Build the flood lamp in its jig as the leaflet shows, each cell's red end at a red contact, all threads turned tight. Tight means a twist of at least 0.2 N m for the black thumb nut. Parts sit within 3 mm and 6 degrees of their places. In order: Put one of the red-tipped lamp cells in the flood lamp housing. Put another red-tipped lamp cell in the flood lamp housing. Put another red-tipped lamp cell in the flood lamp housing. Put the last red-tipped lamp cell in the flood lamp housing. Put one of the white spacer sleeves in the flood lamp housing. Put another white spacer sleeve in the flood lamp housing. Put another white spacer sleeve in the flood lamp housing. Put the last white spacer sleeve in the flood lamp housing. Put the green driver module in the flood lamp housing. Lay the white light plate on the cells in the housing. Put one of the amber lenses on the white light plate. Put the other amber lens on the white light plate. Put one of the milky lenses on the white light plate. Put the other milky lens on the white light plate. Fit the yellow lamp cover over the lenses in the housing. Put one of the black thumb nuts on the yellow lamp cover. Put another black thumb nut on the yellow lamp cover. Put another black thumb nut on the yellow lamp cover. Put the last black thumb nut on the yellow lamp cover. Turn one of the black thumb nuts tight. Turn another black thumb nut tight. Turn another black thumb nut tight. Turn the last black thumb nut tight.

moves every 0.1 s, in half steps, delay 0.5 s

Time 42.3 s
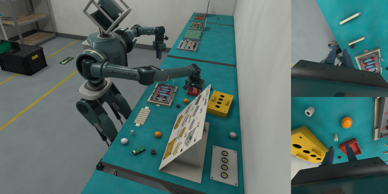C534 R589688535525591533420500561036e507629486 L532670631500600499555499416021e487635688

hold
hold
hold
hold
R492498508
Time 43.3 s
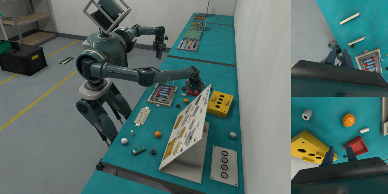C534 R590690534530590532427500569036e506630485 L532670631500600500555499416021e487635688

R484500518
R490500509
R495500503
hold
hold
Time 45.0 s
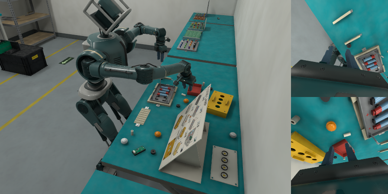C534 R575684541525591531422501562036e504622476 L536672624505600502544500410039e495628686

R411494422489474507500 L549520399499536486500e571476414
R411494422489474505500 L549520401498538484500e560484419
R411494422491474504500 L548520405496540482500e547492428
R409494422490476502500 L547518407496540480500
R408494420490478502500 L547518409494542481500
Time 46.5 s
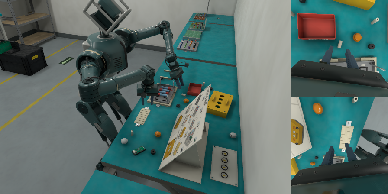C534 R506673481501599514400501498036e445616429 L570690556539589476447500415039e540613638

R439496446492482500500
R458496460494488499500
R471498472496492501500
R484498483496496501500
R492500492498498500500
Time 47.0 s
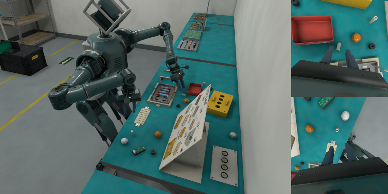C534 R483671461500600505403501477036e414625429 L571693555540588472442500418039e541614638

R497500497
hold
hold
hold
L502510500
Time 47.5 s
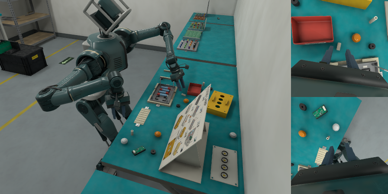C534 R472670451500600501406501467036e400631434 L571693555540588472443500418039e541614638

L503520497
L505532497
L505538497498498500500
L505536497
L505528497500500500500
L503518497
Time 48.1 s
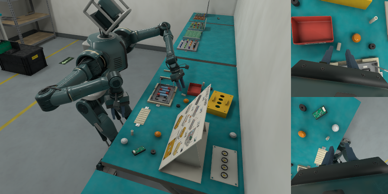C534 R472670451500600500406500466036e400631434 L572693555540588472443500418039e541615638

L502510498
hold
L500500500
L500500500500500500460
hold
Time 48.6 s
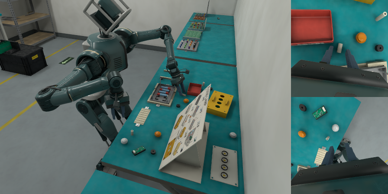C534 R472670451500600500406500466036e400631434 L573702554540588472443500418039e542620635

hold
hold
hold
hold
hold
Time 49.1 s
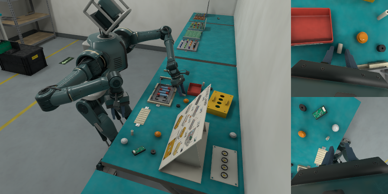C534 R472670451500600500406500466036e400631434 L573703554540588472443500418031e543621635

hold
L500488500
L498476502500498502500
L495466507503490505500e497470497
L491462512507482513500e497466495
L484456518511474520500
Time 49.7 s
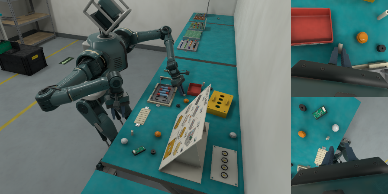C534 R472670451500600500406500466036e400631434 L573703554539588472443500418012e543621635

L481454525514464527500
L480456529514458534500
L480464529513456538500
L482472529509454541500
L484476528505454540500
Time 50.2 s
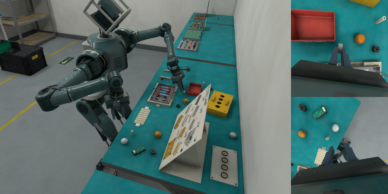C534 R472670451500600500406500466036e400631434 L572696556536591479451499413012e542615635

L484480528501452541500
L483482526499452541500
L483484524495452542500
L484486522491454541500e494510526
L486488520488454538500e491512533
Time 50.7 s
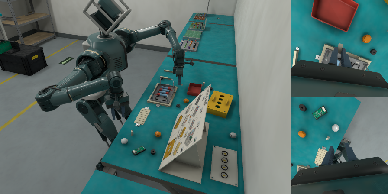C534 R472670451500600500406500466036e400631434 L567686563508600498489499401012e541610633

Re504508501 L487488517484452537500
L487492517482452537500
L489492517477454536500
L491492516475454532500
L493494516472452529500
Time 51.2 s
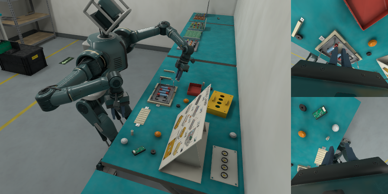C534 R472670451500600500406500466036e400631434 L562681570473596489533499405012e540612638

L495498513469452527500
L496500511466454524500
L500500508468458520500
L502502508473464514500
L503504503480472511500
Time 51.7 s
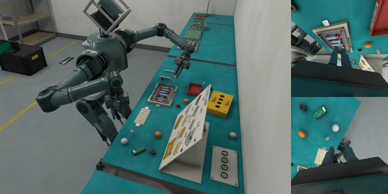C534 R472670451500600500406500466036e400632434 L559679574456578456570499429012e535620652

L502506502485482505500
L502504500490490502500
L500502500496494501500
L500500498
hold
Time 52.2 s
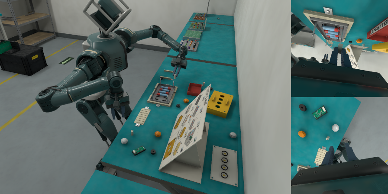C534 R472670451500600500406500466036e400632434 L559679576468554422592499461012e524628667

hold
hold
hold
hold
hold
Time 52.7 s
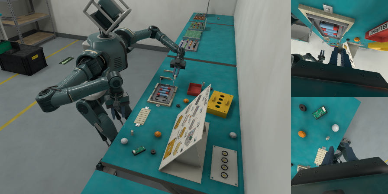C534 R472670451500600500406500466036e400632434 L559679576473549417595499468012e521630670

L496502493
L493502485
L492504481e507496494
L492508483e508496492
L496510491498500500500
L497514497
L500512500
L500512500
L500508498
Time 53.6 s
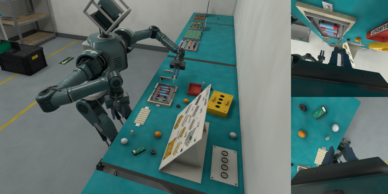C534 R472670451500600500406500466036e400632434 L558680574473549417595499468012e522630669

hold
hold
hold
L500510500
L500524500
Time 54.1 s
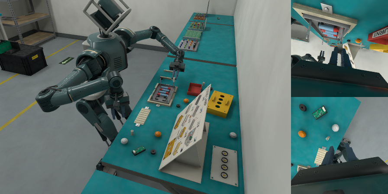C534 R472670451500600500406500466036e400632434 L557683572472548417595499468012e523631668

L500542500
L500552500
L500548500
L500538500
L500524500
L500514500502500500500
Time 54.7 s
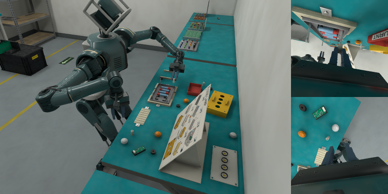C534 R472670451500600500406500466036e400632434 L557685572472548417595499468012e523632668

hold
hold
L500500500
hold
L500500500500500500512
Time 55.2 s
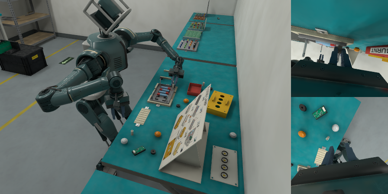C534 R472670451500600500406500466036e400632434 L557696572472548417595499468012e525636666

R504506501504498501500
R513512503509498502500 L500498500
R526522504516496507500 L500488500
R538532506523494509500 L500472500
R549542507529492512500 L502448500
R554548510534492513500 L500432500e492468512
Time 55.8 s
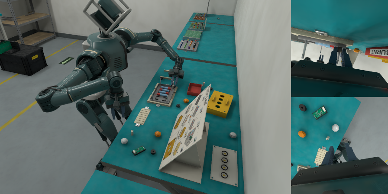C534 R472670451500600501406500466036e400632434 L557697572472548417595499468019e525636665

R549548509534492513500 L500434500
R537544510529494512500 L498448502502502500500
R521540510520496508500 L495460507508506498500
R508534506513496505500 L493468514515510495500
R501524504 L484474530524516490500
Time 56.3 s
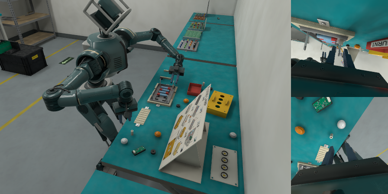C534 R481678453491598520408500462036e409628430 L557689572473548417595499468024e524634667

R499514504 L476480547532522487500
R498506502500500500500 L472486560535524482500
L470492566535526482500
L467496573534526480500
L466498575534524478500
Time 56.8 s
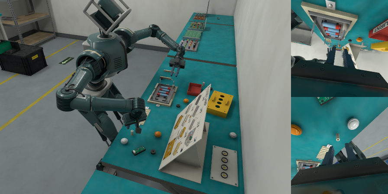C534 R487689455482590539410500457036e423625428 L556677575470556423593499463024e522627669

R500498500 L465496580532524478500
L464494584530524479500
L464492586526524478500
L464492586525522476500
L464492584525522476500
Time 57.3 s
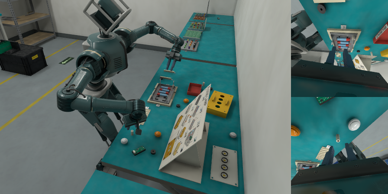C534 R487691455481590539410500457036e424625428 L548674592468582452582498443024e517622673

L467492579525524476500
L473494570523522476500
L478494556519518477500
L485496540513514485500
L490496527508510490500
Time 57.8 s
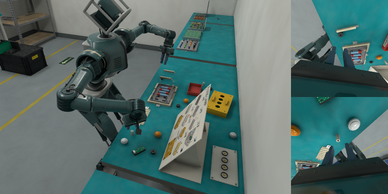C534 R487690455481590539410500457036e424625428 L539672615481596480569498428024e504624682

L495498515505506495500e484512504
L497500507503502497500e494512501
L500500502
hold
L498500500
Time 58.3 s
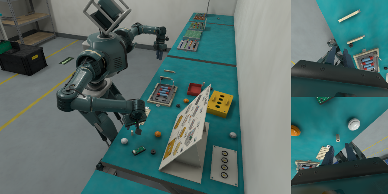C534 R487690455482590539410500457036e424625428 L533671630498600498556499417024e489630688

hold
R500502500
R500508502
R501518504
R501530504
R499538506
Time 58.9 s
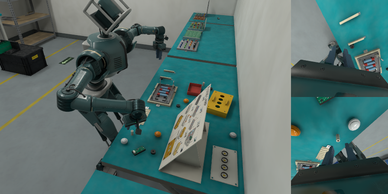C534 R487690455481590539410500457036e424625428 L532670631500600500555500416024e487632688

R499536506
R499528504
R498518502
R498510502
hold
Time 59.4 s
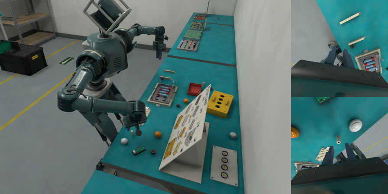C534 R487694456481590539410500457036e425626427 L532670631500600500555500416024e487633688

hold
R500500500500500500464
hold
hold
hold
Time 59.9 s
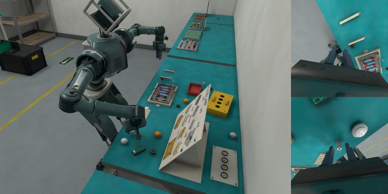C534 R487701457481590539410500457036e426627427 L532670631500600500555500416024e487633688

hold
hold
hold
hold
R500488500
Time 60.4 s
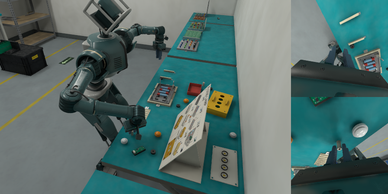C534 R487701457481590539410500457014e426627427 L532670631500600500555500416024e487633688

R502474500500502500500
R507454503500504500500
R513442511500506500500
R523442540500508500500
R534450568500512500500
R542462597500514500500e547476500
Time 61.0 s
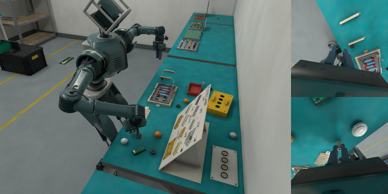C534 R487699457482590539410500457012e426627427 L532670631500600500555500416024e487633688

R544474613502514500500
R544482621502514500500
R544486623502514500500
R546486623502514500500e595476520
R546486623502514500500e601476528
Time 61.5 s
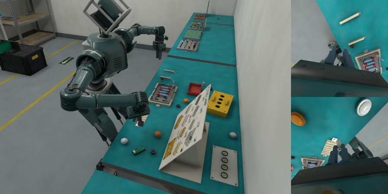C534 R493685467485590540406500465012e428625427 L532670631500600500555500416024e487633688

R546486623502516500500e603474538
R544488621502516500500e604476550
R542490614502514500500e594480553
R537494598502512498500e580484554
R529500573502512498500e560488546
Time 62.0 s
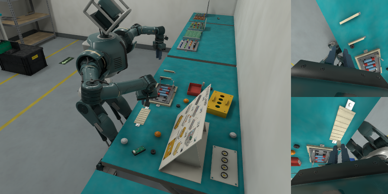C534 R505681499490590542403500477012e449618430 L532670631500600500555500416024e487633688

R522504550502510500500
R514508526502506500500
R507508511
R501506504500502498500
hold
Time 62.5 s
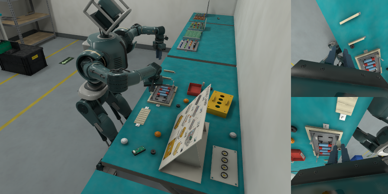C534 R515678528495590543401500489012e475612442 L532670631500600500555500416024e487633688

R500500500
hold
hold
hold
hold
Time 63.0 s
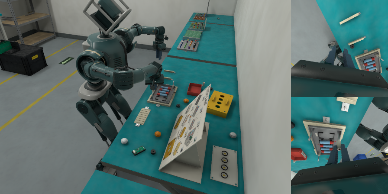C534 R518680533498590543400500494012e481612447 L532670631500600500555500416024e487633688

R499502506
R499504515
R500508516
R499510513
R499514506
R500514502
R500512500
R500506500
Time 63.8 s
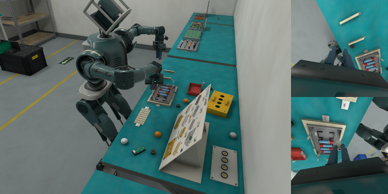C534 R518680535498590543400501494012e482611448 L532670631500600500555500416024e487633688

R500504500
hold
R500500500
hold
R500502500
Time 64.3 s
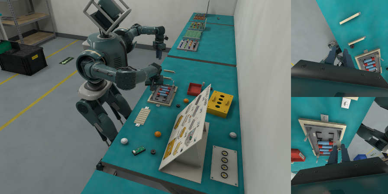C534 R517684536498590543400501494012e484613449 L532670631500600500555500416024e487633688

R500512500
R500526500
R500544500
R500556500
R502554500e512520509
R502542500e510516508
R500526500
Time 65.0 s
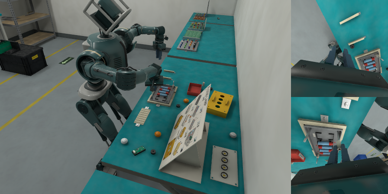C534 R517685536498590543400501493012e484614449 L532670631500600500555500416024e487633688

R500514500
R500506500
hold
hold
R500502500500500500512
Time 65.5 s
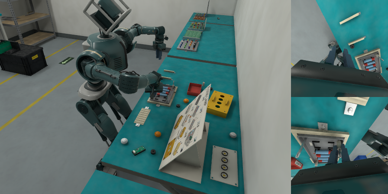C534 R517697537497590544400500493012e487619451 L532670631500600500555500416024e487633688

hold
hold
hold
R500494500
R500482500
R500464500
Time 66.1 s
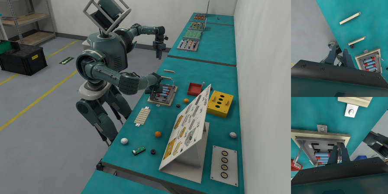C534 R517699536498590544400501493013e487620451 L532670631500600500555500416024e487632688

R500444500
R500438500500502500512
R500448500
R504460499500510502500
R510470498500522502500
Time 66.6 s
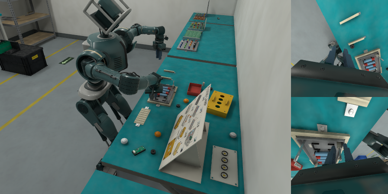C534 R517698536498590544400501493024e486620450 L532670631500600500555500416024e487632688

R523476493500538500500e487466497
R542478486502554500500e488462503
R557484481502564500500
R568492476500568500500
R574500473500568500500
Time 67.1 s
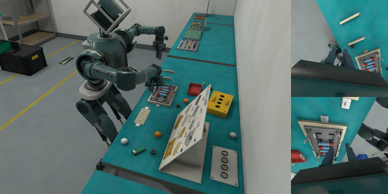C534 R518684536499590543400500497036e484613449 L532670631500600500555500416024e487632688

R576504473500568500500
R575504471502568500500
R575504471502568500500
R575506469500568500500
R575506469500568500500e531488544
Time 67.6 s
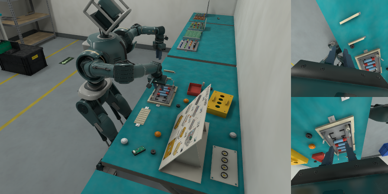C534 R530679532520590539411500545036e482605450 L532670631500600500555500416024e487633688

R573506469500568500500e533494548
R573506469500566500500e534500550
R571508468500566500500
R569508468500568500500
R565510469502568500500
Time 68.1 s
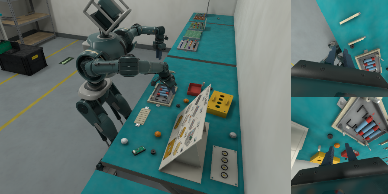C534 R550681524538590520454500589036e487601458 L532670631500600500555500416024e487633688

R563514469502568500500
R553518474500564500500
R540522479500558500500
R527524484500544500500
R516522488500530498500
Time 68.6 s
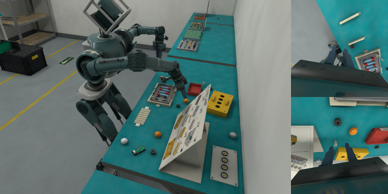C534 R570683516543590494514500599036e497602471 L532670631500600500555500416024e487633688

R507516494500520500500
R502508498500512500500
R500504500
R500502500
hold
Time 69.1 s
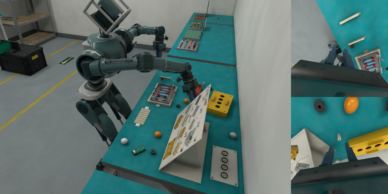C534 R583688509534590473563500577036e505611485 L532670631500600500555500416024e487633688

hold
hold
hold
R504508499
R506520499498500500500
R508534498
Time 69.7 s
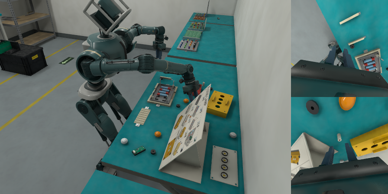C534 R583690508531590470571499571036e506614488 L532670631500600500555500416024e487633688

R510540498
R507538496
R503528495
R503516497
R502510500
hold
R500502500
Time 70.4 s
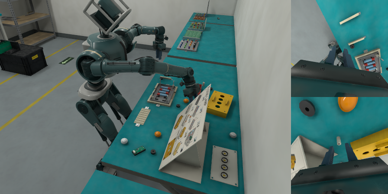C534 R585696508531590469571500571036e507619490 L532670631500600500555500416024e487633688

R500500500500500500464
hold
hold
hold
hold
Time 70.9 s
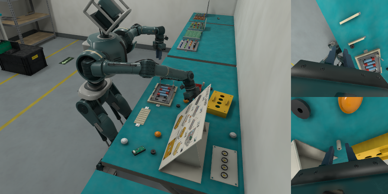C534 R586701507531590469571500571036e508622491 L532670631500600500555500416024e487633688

hold
hold
hold
R500488500
R498476500
